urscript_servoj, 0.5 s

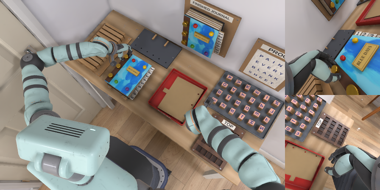R joints 134 74 -126 132 -87 59 -15, 393 -160 162, 29 64 -71, -28 -65 -71, 20, tips 13 23 104, 20 56 105, 5 56 105. L joints 61 74 -60 105 78 -60 54, 548 275 63, -2 0 -100, -97 26 2, 27, tips 13 -19 104, 20 -59 105, 5 -59 105. Torso joints 241. Base. Camera 163 -223 1029, 24 29 -92, 54 -83 -12
servoj([2.3374, 1.2887, -2.1974, 2.3066, -1.5259, 1.0328, -0.2565]) # right
rq_move(192) # right
set_thumb([0.013, 0.023, 0.104]) # right
set_index([0.020, 0.056, 0.105]) # right
set_middle([0.005, 0.056, 0.105]) # right
servoj([1.0569, 1.2860, -1.0402, 1.8270, 1.3625, -1.0397, 0.9392]) # left
rq_move(170) # left
set_thumb([0.013, -0.019, 0.104]) # left
set_index([0.020, -0.059, 0.105]) # left
set_middle([0.005, -0.059, 0.105]) # left
set_torso([0.241])
set_base([0.000, 0.000, 0.0000])

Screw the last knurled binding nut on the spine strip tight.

servoj([2.3390, 1.2889, -2.1972, 2.3091, -1.5271, 1.0330, -0.2533]) # right
rq_move(191) # right
servoj([1.1920, 1.0929, -1.1338, 1.8399, 1.3802, -1.8805, 2.3122]) # left
rq_move(202) # left
set_thumb([0.013, -0.024, 0.104]) # left
set_index([0.020, -0.054, 0.105]) # left
set_middle([0.005, -0.054, 0.105]) # left
set_base([0.000, 0.000, 0.0001])
